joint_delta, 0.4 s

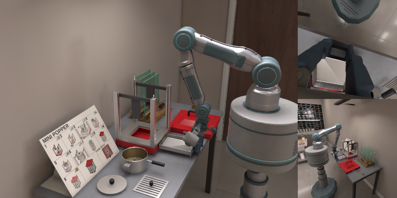R joints -22 66 137 1 -26 4, 304 107 38, 5 1 -100, -30 96 0, 43. Torso joints 310. Base. Camera -417 1404 959, 59 -71 -39, -77 -64 0

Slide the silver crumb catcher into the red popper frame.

R506497494501506493490 B500500500
